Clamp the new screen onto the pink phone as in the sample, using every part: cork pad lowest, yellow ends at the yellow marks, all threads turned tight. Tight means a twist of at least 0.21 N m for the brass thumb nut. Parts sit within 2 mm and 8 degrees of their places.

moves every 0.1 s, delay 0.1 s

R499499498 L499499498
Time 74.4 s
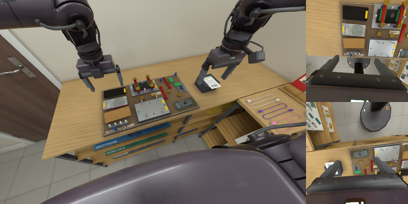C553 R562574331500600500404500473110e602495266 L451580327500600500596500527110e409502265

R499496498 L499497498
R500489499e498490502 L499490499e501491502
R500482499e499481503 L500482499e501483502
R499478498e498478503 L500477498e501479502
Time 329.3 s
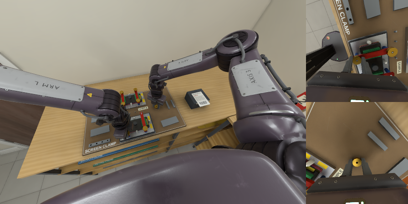C553 R506651348500600499587499451027e562539323 L465638296500600500522500597025e413517278

L500499499500529500500
L500499499500521500500
L500499499500511500500
L500499499500504500500
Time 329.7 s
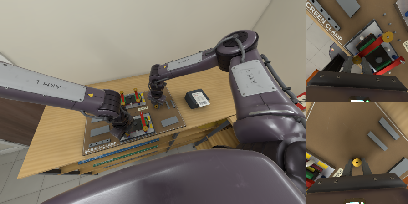C553 R506651348500600499587499451027e562539323 L465638296500600500551500586027e416515278

hold
hold
L500499499500501500510
L500499499500501500507
hold
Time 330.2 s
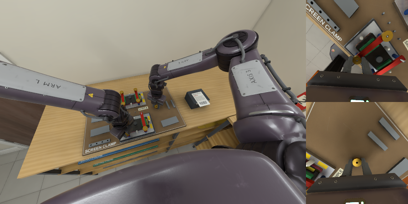C553 R506651348500600499587499451027e562539323 L465638296500600500552500585033e416515278

hold
R500497498500498500500 L500498499
R499492498500496500500 L499494498
R497481497501488500500e501494499 L496486496
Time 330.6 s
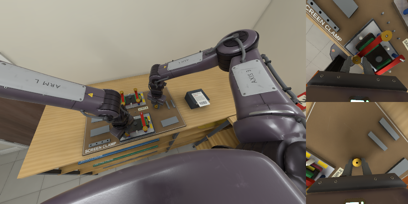C553 R506650347500600499589499454027e562538322 L465636296500600500553500585034e415514277

R494467494500475500500e504486497 L490477493
R491460491500464500500 L478476487500500500540e473489475
R488462488500454500500 L465483481500500500540e454505470
R486471487500448500500 L454491476500500500540e440522463
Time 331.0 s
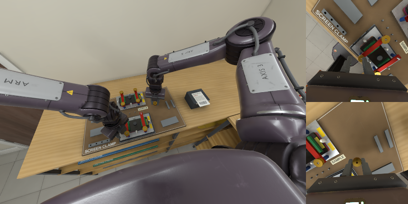C553 R502634345500600500600500506027e562528320 L456627291500600500553500585034e402511267

R486485488500447500500 L448498473500500500540e436535454
R487495489500447500500e488496500 L451501474500500500540e445539450
R488499489500446500500e488499501 L461502478500500500540e460535453
R489500489500446500500e486497500 L474502485500500501533e477525467
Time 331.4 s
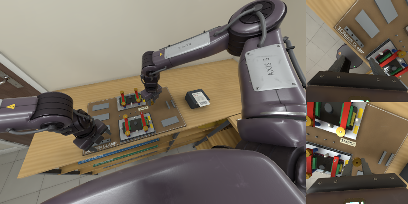C553 R497630340500600500564500577027e559523319 L436627281501600500553499585092e379526245

R489499489500446500500e487499500 L486502491e490513484
R489499489500446501500e486496499 L495501496
R489500489499446501500e486495498
R489499489500446500500e487498499
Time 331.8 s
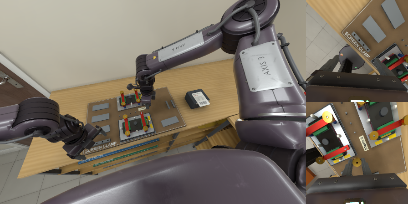C553 R491630335500600500485500599027e553521319 L432628278500600500553500585110e376530240

R489499488500447500500
R489500488500447500500
R489502489500447500500e485499498
R489504490500451500500e487501499
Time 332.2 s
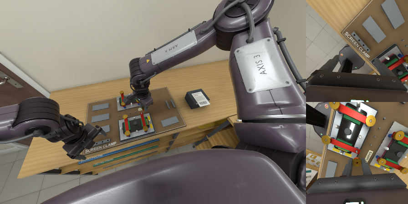C553 R486631331500600500418500557027e547519318 L432628279500600500553500585110e376530240

R492506491500459500500e485500498
R494505494500470501500
R498504496500483501500
R500501498500493500500
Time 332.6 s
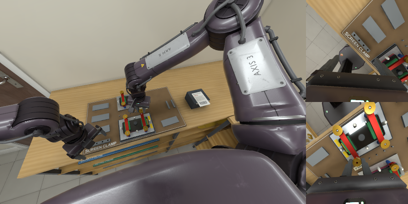C553 R483633328500600500401500512027e543518317 L432628279500600500553500585110e376530240

hold
hold
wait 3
R502500499 L502499500
hold
